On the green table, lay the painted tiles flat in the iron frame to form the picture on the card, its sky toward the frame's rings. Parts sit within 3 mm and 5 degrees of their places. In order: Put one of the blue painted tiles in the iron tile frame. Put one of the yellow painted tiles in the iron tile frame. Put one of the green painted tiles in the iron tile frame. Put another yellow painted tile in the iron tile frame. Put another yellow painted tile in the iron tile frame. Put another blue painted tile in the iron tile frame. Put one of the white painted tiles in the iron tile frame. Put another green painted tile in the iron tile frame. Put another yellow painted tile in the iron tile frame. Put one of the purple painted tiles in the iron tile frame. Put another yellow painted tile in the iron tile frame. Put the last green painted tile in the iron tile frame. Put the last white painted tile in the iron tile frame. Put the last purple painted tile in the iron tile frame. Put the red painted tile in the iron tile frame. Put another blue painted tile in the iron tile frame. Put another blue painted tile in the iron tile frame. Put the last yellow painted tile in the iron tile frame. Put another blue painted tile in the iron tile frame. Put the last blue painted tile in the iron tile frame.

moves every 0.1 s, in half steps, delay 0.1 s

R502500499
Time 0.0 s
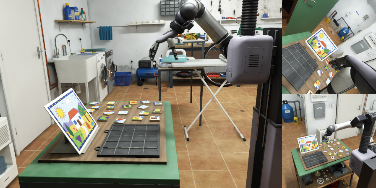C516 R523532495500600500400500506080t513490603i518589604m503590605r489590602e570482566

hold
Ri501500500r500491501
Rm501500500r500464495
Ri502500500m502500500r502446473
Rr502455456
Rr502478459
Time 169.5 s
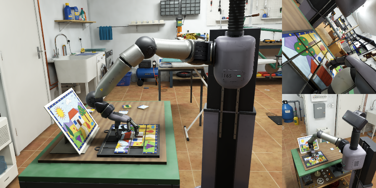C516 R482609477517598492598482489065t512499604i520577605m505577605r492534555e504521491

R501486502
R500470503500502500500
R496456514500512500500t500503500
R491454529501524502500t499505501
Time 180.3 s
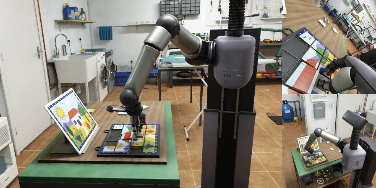C516 R492607480500600500534500594020t513523605i520556605m505556605r492534555e525502476

R496506501
R491502502
R489500502
R487500501
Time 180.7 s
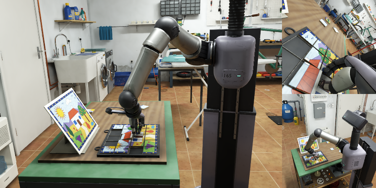C516 R491608480500600500534500594020t513523605i520556605m505556605r492534555e524504476

R489498502
R491496502
R496486501
R498478501
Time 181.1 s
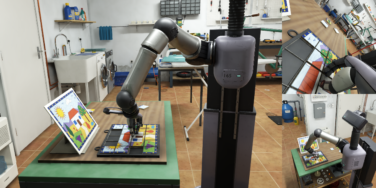C516 R489608480500600500534500594020t513523604i520556605m505556605r492534555e523505476

R501480502
hold
R503494500
hold
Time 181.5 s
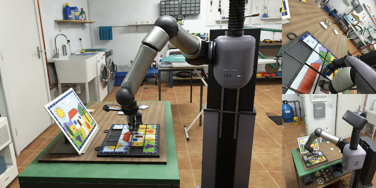C516 R489606480500600500534500594020t513523604i520556605m505556605r492534555e523503477

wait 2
R490482516500490500500t500491500i500508500m500508500
R475470535500480500500t500483500i500517500m500517500
R455472561500464500500t500480500i500520500m500520500
R439482582500452500500t500485500
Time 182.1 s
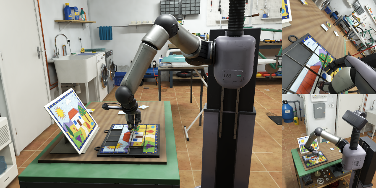C516 R487603483500600500529500596033t513516605i520563605m506563605r492534555e524501478

R426492601500442500500e478482535
R418496613500434500500e472486541
R413498620500430500500e470490542
R412498621501428502500e467496542
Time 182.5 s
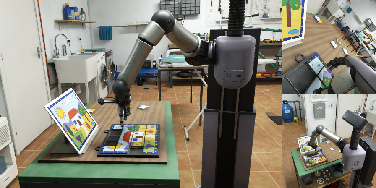C516 R475601498500600499498501600062t513502605i520577605m505577605r492534555e520497483

R410498623501428502500
R410498623501428502500
R410498623501426502500
R410498623500426503500
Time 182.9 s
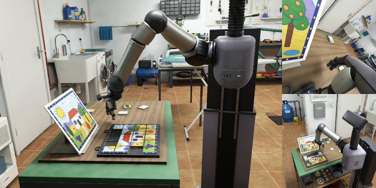C516 R459601519501600500457500590063t513501605i520577605m505577605r492534555e514497491

R410498623498428501500
R409496624498428501500
R412498621500430503500
R414500617500432503500e456532644
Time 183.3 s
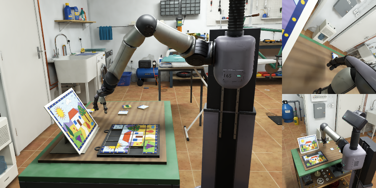C516 R443601539501600499423501564063t513501605i520577605m505577605r492534555e506500505

R420508609500436503500e463548635
R428518600501440502500
R440526584501452502500
R454528563501464502500
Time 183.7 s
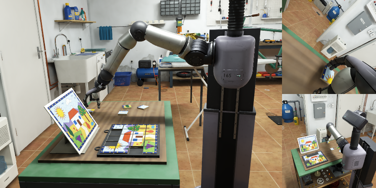C516 R429603558500600499405501531063t513501605i520577605m505577605r492534555e499507527

R472520541501478502500
R487508519501488502500
R497500505
hold
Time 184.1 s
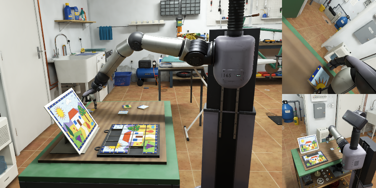C516 R423607567501600500401501514063t513501605i520577605m505577605r492534555e496517534

hold
R502512499
R502524499
R502528499
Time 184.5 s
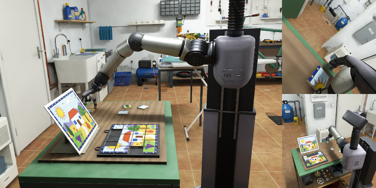C516 R423607567500600500401500514063t513501605i520577605m505577605r492534555e496518535

R500522500
R502512499
hold
hold
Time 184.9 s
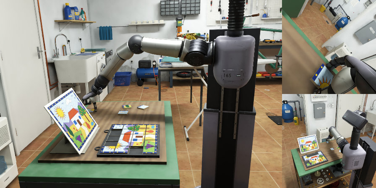C516 R423612567500600500401500514063t513501605i520577605m505577605r492534555e496521537

hold
Rt500507500i500491500m500492500
Rt500511500i500489500m500489500
Rt500511500i500494500m500493500
Rt500504500i500499500m500498500
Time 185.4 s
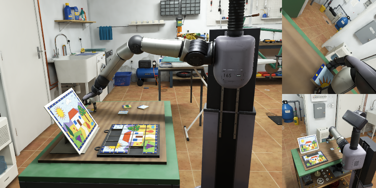C516 R423612567500600500401500514051t513506605i520570605m505571605r492534555e496521537

Rt500506499i500498500m500498499r500500498
Rt500509499i500495500m500495499
Rr500500497
Rt501511499i499492499m500493499
R502492499r500500498
R503480500r500500498
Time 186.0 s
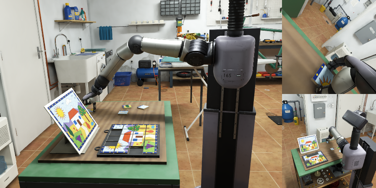C516 R423612567500600500401500514046t513510604i520568605m506569605r492534552e496521537

R511468491500504500500t501512499r500500498
R527458476500508500500
R547456454500516500500r500500498e517424464
R568458435499526498500e525410452
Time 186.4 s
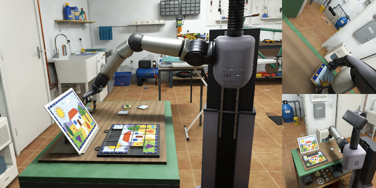C516 R424608566500600500401500515045t513509605i520567605m506568605r492534550e496517534

R587466414497536497500e530416416
R600476395498542494500r500501498e533436371
R605488380499548493500e542458344
R603496371499552493500
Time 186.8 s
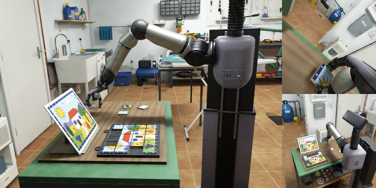C516 R436601553500600498406501533045t513509605i520567605m506568605r492534549e501503520

R595502365499556493500
R586502362496560493500i500494500r500501499
R577502357496562493500
R566502350495564494500
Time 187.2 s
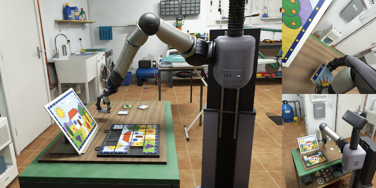C516 R452601531503600497421504561045t513509605i520567605m506568605r492535547e511498496

R555500347495566494500
R544500343493568495500
R536500339493570495500e518520463
R529500338492572497500
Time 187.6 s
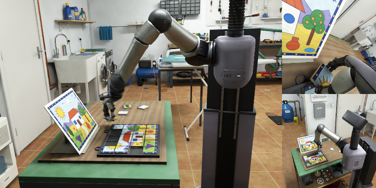C516 R461601505503600493450508586045t513509605i520568606m506568605r492536546e519497485

R521502344492568497500
R517508358493562498500
R513516380493552498500
R509524410494542500500
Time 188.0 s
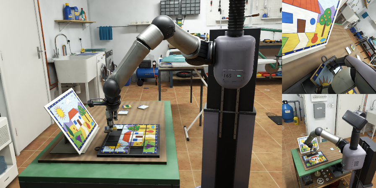C516 R465602479501599488488512599045t513509605i520568606m506568605r492536546e521504479

R507522441496528498500
hold
hold
R502498499
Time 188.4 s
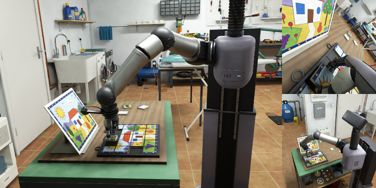C516 R466605466499599486508514599045t513509605i520568606m506568605r492536546e519513475

R503498500498500501500
hold
hold
R501508502
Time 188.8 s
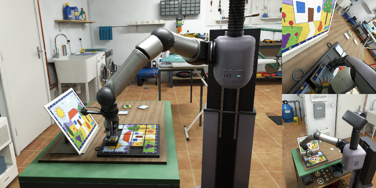C516 R466606466499599485508515599045t513509605i520568606m506568605r492536546e519513475

R501518502
R501522502
R503516500
R502508499501500502500
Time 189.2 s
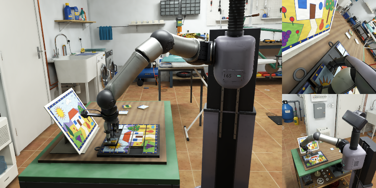C516 R466609466499599485508515599045t513509605i520568606m506568605r492536546e519515475

hold
hold
hold
Rt501509499i500495499m499496499
Rt500503500i500498500m500499500
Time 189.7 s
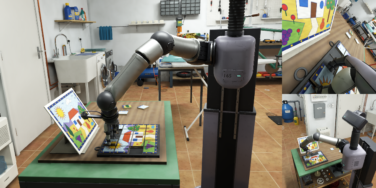C516 R466609466498599486508514599045t513509605i520568606m506568605r492536546e519516474

Rt500499500i500501500m500501500
Rt500498500i500502500m500502500
Rt500497500i500504500m500503500
Rt500496500i500505500m500504500
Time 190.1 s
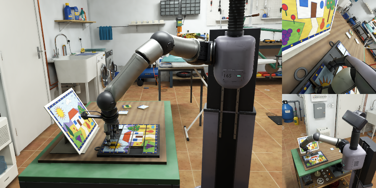C516 R466609466498599486508514599049t513508605i520569605m506569605r492536546e519516474

Rt500494500i500508500m500507500r500499504
Ri500506500m500506500r500499505
Rr500500506
Rt500499500r500499505
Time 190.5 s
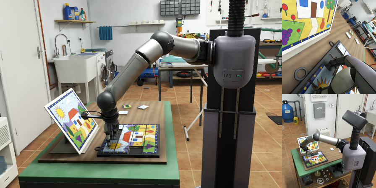C516 R466610466498599486508514599061t513503605i520576606m506575605r492535549e519516474

Rr500499504
hold
R501496502
R501482502
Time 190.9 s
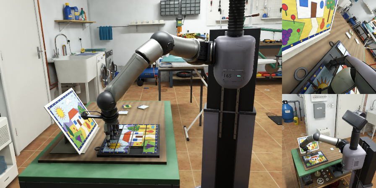C516 R466609466498599486508514599063t513501605i520577606m506577605r492534555e519516474

R504468505500502500500
R506456522500508500500
R507454544502514499500
R510466579503524500500e489452530
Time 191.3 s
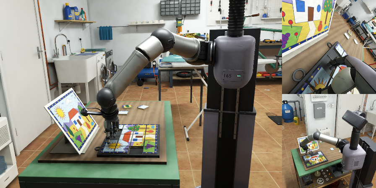C516 R466606466498599486510514598063t513501605i520577606m506577605r492534555e520513475

R512480606504534499500
R515492630504542499500
R515496646506548498500
R516498653506550498500
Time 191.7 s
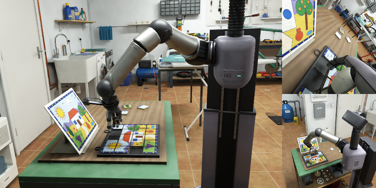C516 R467601483496599488527513595063t513501605i520577606m506577605r492534555e518505481

R517498657506550498500
R517498657506550498500e461486565
R517498657505550496500
R517498657505550496500
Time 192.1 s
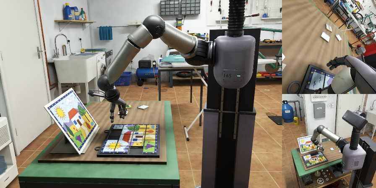C516 R470601509495600492554510584063t513501605i520577606m506577605r492534555e512501490

R517500657506550495500
R517498657506550495500
R517498657505552496500e460522588
R517500657505552496500e462528597
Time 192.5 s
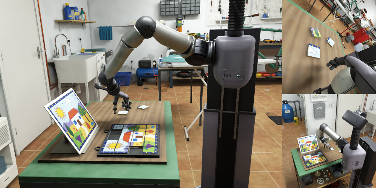C516 R472601536496600496577506564063t513501605i520577606m506577605r492534555e505502503

R517504654503550495500
R515512646503546495500
R514520629502540496500
R511526601503532497500
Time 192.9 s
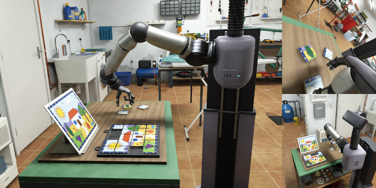C516 R475602563498600499592502538063t513501605i520577606m506577605r492534555e499508519

R509526574503524497500
R505518543
hold
hold
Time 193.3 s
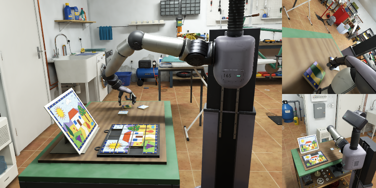C516 R476607578500600500597500523063t513501605i520577606m506577605r492534555e496516530

hold
hold
R503510497498500501500
R503522497
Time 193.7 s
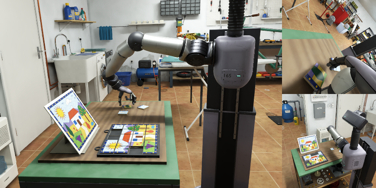C516 R476607578500600500597500523063t513501605i520577606m506577605r492534555e496517531

R503528497
R503522497
R502512496
hold
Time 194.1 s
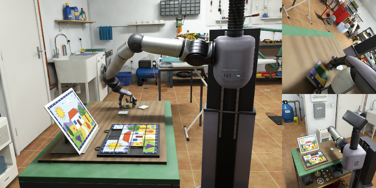C516 R476611578500600499597500523063t513501605i520577606m506577605r492534555e496519532

R502500499
hold
hold
Rt500508500i500492500m500492500
Rt500512500i500489500m500489500
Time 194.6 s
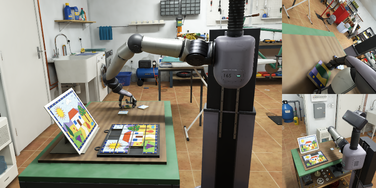C516 R476612578500600499597501523063t513501605i520577606m506577605r492534555e496519532

Rt500507500i500494500m500493500
Rt500504500
Rt500507500i499499500m500498500r500500498
Rt500511499i499497500m500496499
Rr500500498
Rt501511499i500494500m500493499r500500498
R502492499m500492499r500500498
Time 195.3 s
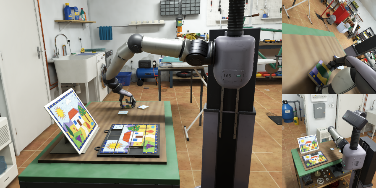C516 R476612578500600499597501523046t513511605i520570606m506570605r492534553e496519532

R502480499i500493499r500500498
R502468487500498500500r500500498
R505458466500492500500
R510458436499482498500t500512499i500495500r500500498e513444451
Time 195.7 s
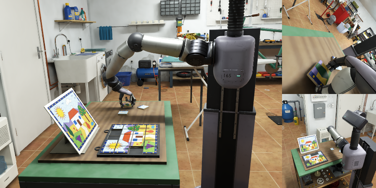C516 R476608577500600499597501523045t513510605i520568605m506568605r492534551e496518531

R515460405496474498500e519438436
R517468379495466497500r500501498e527436424
R520478358493460495500
R522486346493456492500
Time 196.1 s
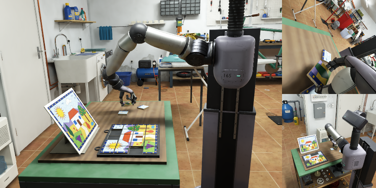C516 R479602561501600497592500538045t513510605i520568606m506568605r492535548e499508520

R523492340493454492500
R523496340493456492500r500501499
R523498340493456492500e539480423
R524498339493456492500e541486428
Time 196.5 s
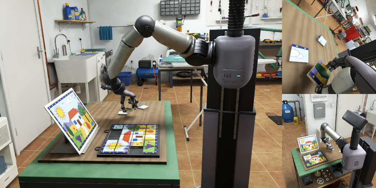C516 R482601534506600495579499562045t513510605i520568606m506568605r492536548e505501504

R524498339493454492500e542494429
R523498340495454491500e542504429
R521498338495454491500e540512431
R521498338496456493500e539520432
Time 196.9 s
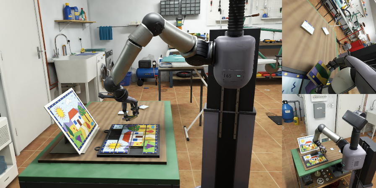C516 R486601506512599494559497581045t513510605i520568606m506568605r492536547e513499492

R523500337496456493500e539528435
R524500339498456491500
R524500339496454490500
R522498346498456491500
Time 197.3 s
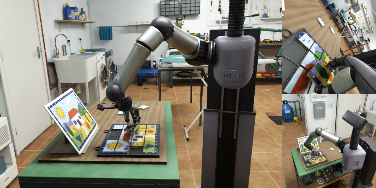C516 R489601478518598497536496593045t513510605i520568606m506568605r492536547e520504480

R521498360498460491500
R520504382498468494500
R515514410498476494500
R511516440497484497500
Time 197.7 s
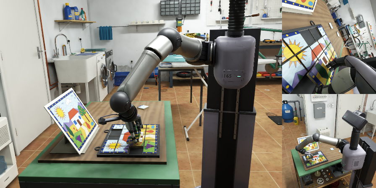C516 R493602455523597501513496599045t513510605i520568606m506568605r492536547e525514470

R505512469
R504504489500496500500
hold
hold
